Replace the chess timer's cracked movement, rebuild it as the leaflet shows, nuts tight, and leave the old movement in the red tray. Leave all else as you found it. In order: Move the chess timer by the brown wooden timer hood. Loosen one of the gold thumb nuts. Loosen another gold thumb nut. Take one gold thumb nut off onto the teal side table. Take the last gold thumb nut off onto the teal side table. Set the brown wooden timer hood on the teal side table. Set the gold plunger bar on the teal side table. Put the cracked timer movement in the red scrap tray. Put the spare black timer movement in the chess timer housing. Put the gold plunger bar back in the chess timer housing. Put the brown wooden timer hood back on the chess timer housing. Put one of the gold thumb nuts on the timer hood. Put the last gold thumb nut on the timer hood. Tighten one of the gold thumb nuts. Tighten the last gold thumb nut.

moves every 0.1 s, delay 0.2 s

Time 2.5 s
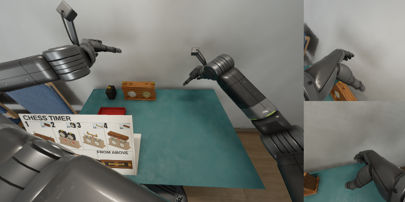C550 R547591368459587528557500582084t515497624i521597625m504596625r488597622l473594607e594578272 L450542361551534579583505444096t515512623i521394624m504394625r487393622l472396602e373539287

hold
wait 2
R501498498
hold
R501498498
hold
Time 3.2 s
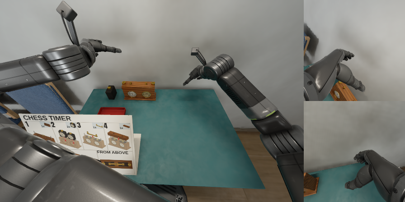C550 R547591368459587529557500582084t515497624i521597625m504596625r488597622l473594607e594578272 L450542361551534579583505444096t515512623i521394624m504394625r487393622l472396602e373540287

hold
B499499501
B491496510
B478490526
R500496495 B464484541
B454478552
B449476557
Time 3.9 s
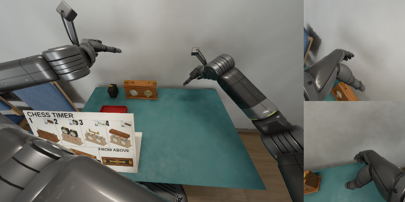C550 R547592367459587528557501582084t515497624i521597625m504596625r488597622l473594607e594577269 L450543360551535578583504444096t515512623i521394624m504394625r487393622l472396602e373539284

B450476557
B458480549
B468484538
B483491521
B497497511
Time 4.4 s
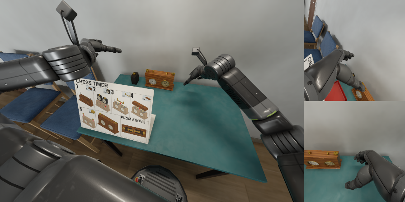C549 R547590369459587529557500582084t515497624i521597625m504596625r488597622l473594607e595578274 L450542361552534579583505444096t515512623i521394624m504394625r487393622l472396602e374539289

B508498518
B517495535
B524492550
B527491559
B527491561
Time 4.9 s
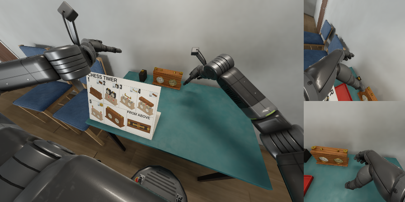C550 R547591369459587528557500582084t515497624i521597625m504596625r488597622l473594607e595578272 L450543361551534579583504444096t515512623i521394624m504394625r487393622l472396602e374539287

B525492556
B520493543
B512496526
hold
hold
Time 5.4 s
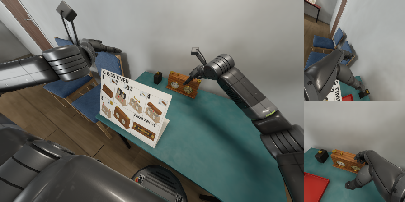C550 R547591368459587528557500582084t515497624i521597625m504596625r488597622l473594607e593577274 L450542361551535579583505444096t515512623i521394624m504394625r487393622l472396602e372540286

hold
hold
hold
hold
hold
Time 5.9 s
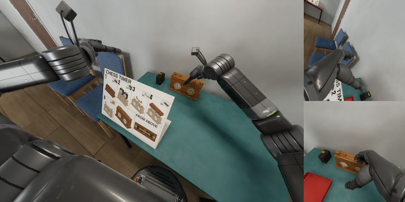C550 R547591368459587529557500582084t515497624i521597625m504596625r488597622l473594607e594578272 L450542361551534579583504444096t515512623i521394624m504394625r487393622l472396602e373540288

hold
hold
R503500506
R505501515
R508502527
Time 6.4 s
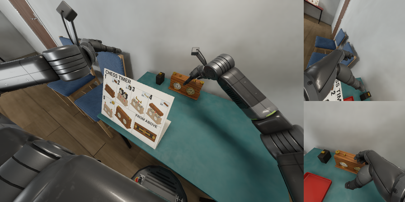C550 R547591368459587529557500582084t515497624i521597625m504596625r488597622l473594607e594578272 L450542361551534579583505444096t515512623i521394624m504394625r487393622l472396602e373540287

R511503536
R512505540
R512507539501500500500
R510515532
R508524521
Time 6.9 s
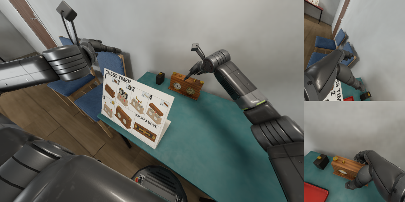C550 R551593383459587528557501582084t515497624i521597625m504596625r488597622l473594607e586573278 L450542361551534579583505444096t515512623i521394624m504394625r487393622l472396602e373539287

R504528510
R502526502
R501524498
R501522498
R501519499
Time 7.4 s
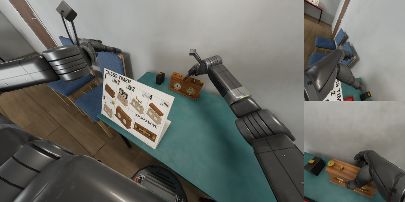C550 R554605394459587528557500582084t515497624i521597625m504596625r488597622l473594607e577574282 L450542360551534579583505444096t515512623i521394624m504394625r487393622l472396602e373539287

R500515499e498503500
R500509499
hold
Rl498503499
Rl498504499
